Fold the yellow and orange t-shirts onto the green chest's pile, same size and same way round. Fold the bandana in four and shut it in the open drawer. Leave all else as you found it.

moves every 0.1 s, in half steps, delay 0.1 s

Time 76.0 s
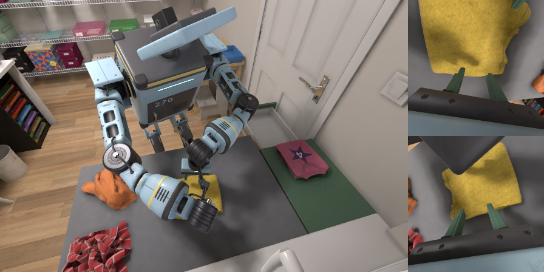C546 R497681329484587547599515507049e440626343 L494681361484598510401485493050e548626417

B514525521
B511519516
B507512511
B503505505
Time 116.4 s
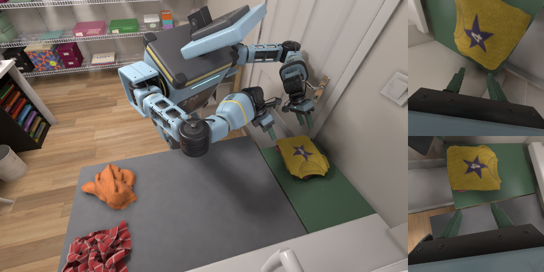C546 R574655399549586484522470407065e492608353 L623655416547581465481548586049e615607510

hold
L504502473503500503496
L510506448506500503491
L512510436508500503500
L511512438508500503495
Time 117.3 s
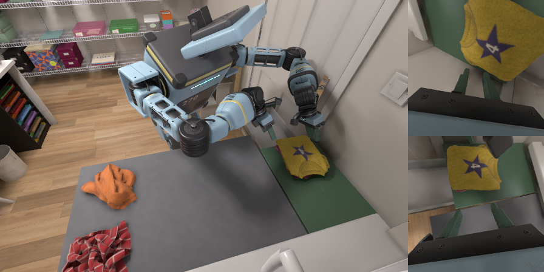C546 R573655399549586484522471407065e492608353 L627660396543586473479539590030e614608485

L510532448508500503500
L510536450508500503493
L510538450508502503500
L510542453508502503493
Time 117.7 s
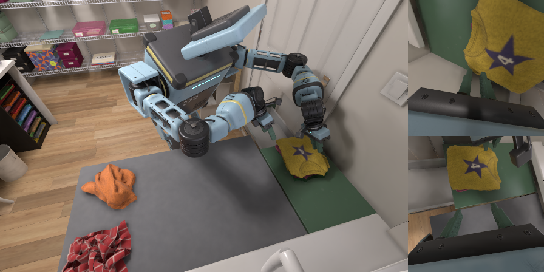C546 R573655399549586484522471407065e492608353 L630667385540589479478532592017e610611471

L508546460508500503500
L507552467507500501500
L504558479506500500500
L503556489503500500500
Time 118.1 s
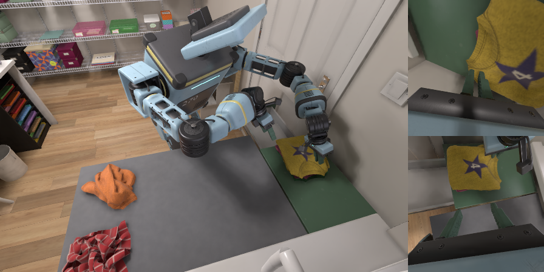C546 R573655399549586484522471407065e492608353 L631676377538591484478526594010e605615462

L501536496
L501512499500500500503
L500500500
L500500500500500500496
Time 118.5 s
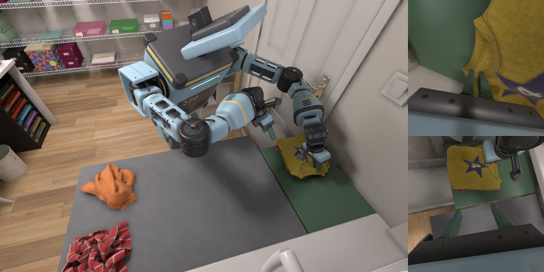C546 R573655399549586484522471407065e492608353 L632684376538591485478525594013e603619459

hold
hold
L506502503
L511502506
L516500507
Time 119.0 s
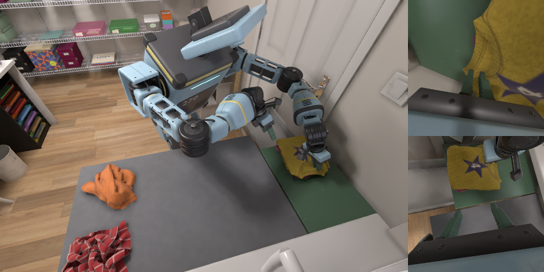C546 R573655399549586485522471407065e492608353 L632684376538591485478525594013e603619459

L516500504
L514500506
L514500506
L514500506
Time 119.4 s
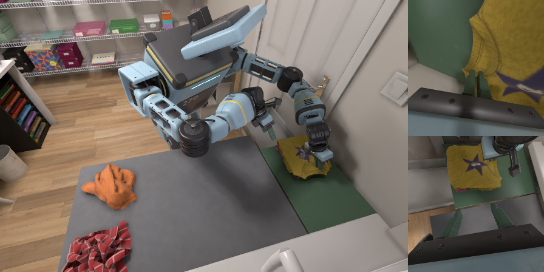C546 R573655399549586485522471407065e492608353 L635684378538591485478525594007e604619461

L514500506e503492503
hold
L504500501
hold
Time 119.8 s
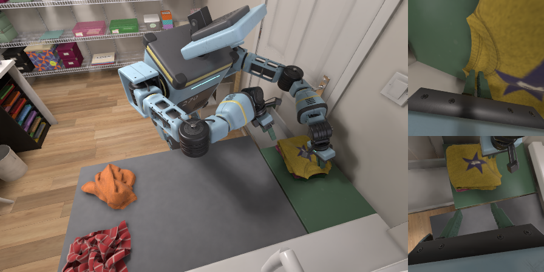C546 R573655399549586485522471407065e492608353 L637684378538591485478525594007e604618461

hold
hold
hold
L500502500
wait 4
L499468501500500497500
L497436503500500497507
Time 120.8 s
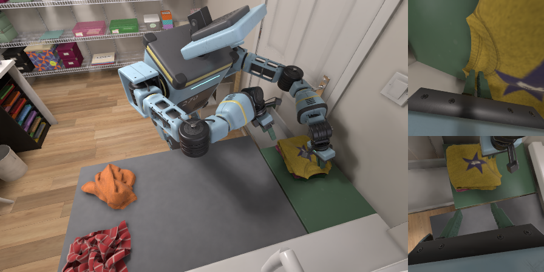C546 R573655399549586485522471407065e492608353 L637684379538591485478524594007e604618461

L490422510494500497500
L480428520490500499512
L473436533490500499500
L465446541493500499504
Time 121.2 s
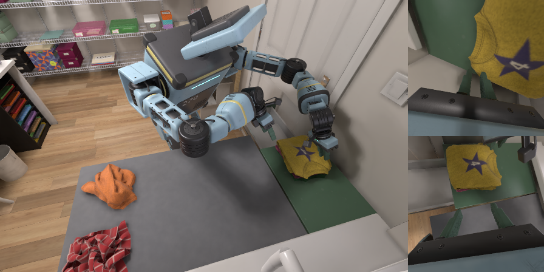C546 R573655399549586485522471407065e492608353 L634668381540589481479530593019e608612467

L459456547493500499500e520474556
L456464553493500499504e517478556
L454472555494500500500e516486561
L452480557494500500503e512488554
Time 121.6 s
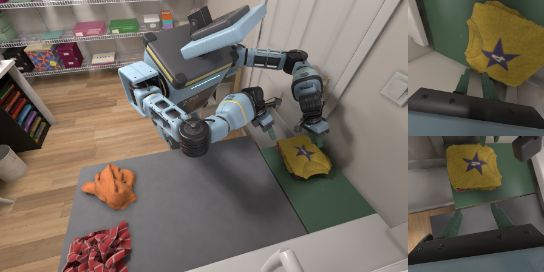C546 R573655399549586485522471407065e492608353 L626658392542587476479535591027e612607480

L451486558494500500500e510494555
L454488555494500500500e507498549
L470496536
L490498513
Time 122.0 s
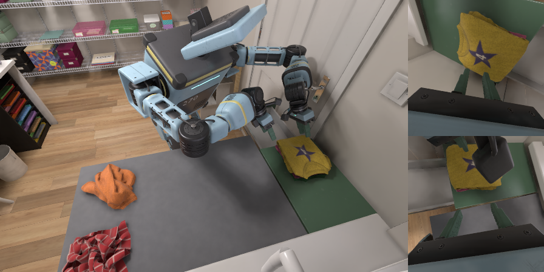C546 R573655399549586485522471407065e492608353 L616655403542586471480540589030e615605492

hold
hold
hold
hold
B499499499
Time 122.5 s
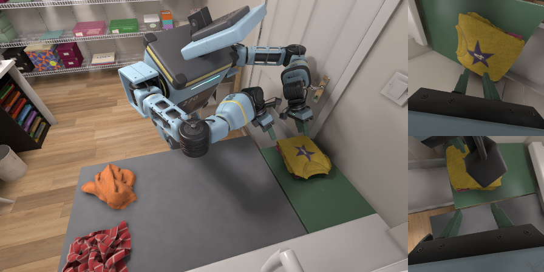C546 R573655399549586484522471407065e492608353 L615655404542586472479539590030e615605493

B498496496
B497492492
B496487487
B494483483
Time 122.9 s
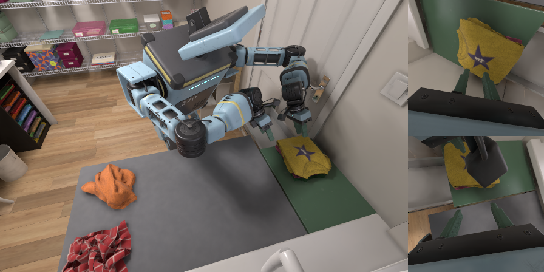C546 R570655397549586484520470407065e489608352 L612655401541586471481539590030e613605491

B492479479
B490476475
B489473471
B488470468
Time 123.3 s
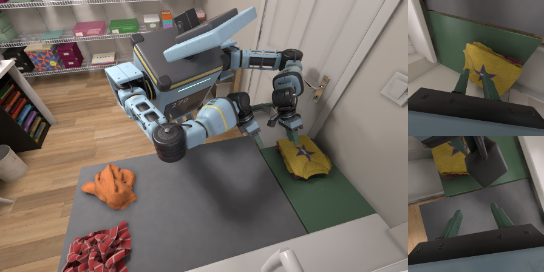C546 R553655386548586480513471405065e467608347 L595655386539586468488539591030e603605475

B487467466
B486465465
B486464463
B485463461
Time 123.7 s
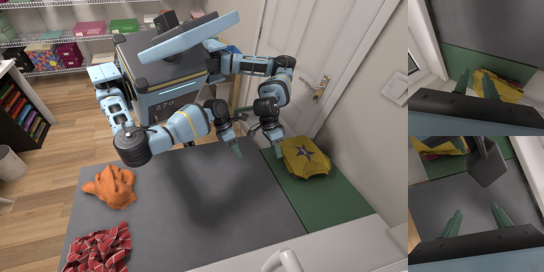C546 R528655372545586475503471404065e439608343 L570655369536586464498539592030e587605456

B485462461
B485462461
B485463461
B486464463
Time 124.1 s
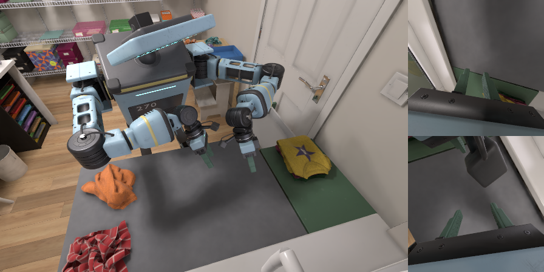C546 R503655362543586470493471405065e415608342 L544655354532586461507539592030e573605441

B486465465
B487467466
B488470468
B489473471
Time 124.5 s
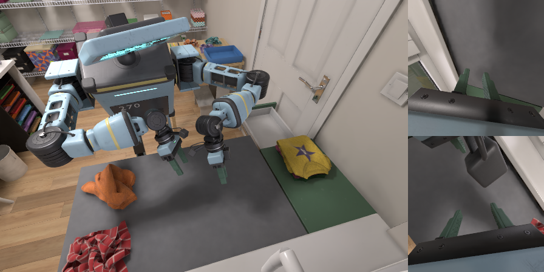C546 R476655354539586466483471406065e386608344 L516655342527586457517539590030e553605425

B491476475
B492479479
B493483482
B495487486
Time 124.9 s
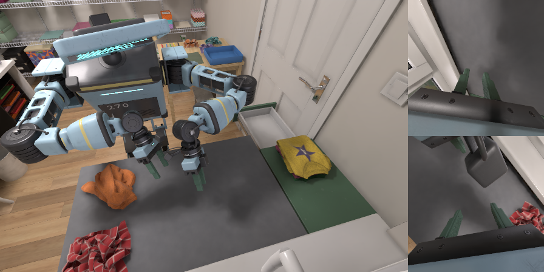C546 R456655351536586463475471408065e362608348 L495655335524586455524539589030e536605414

B497491491
B499495496
hold
hold
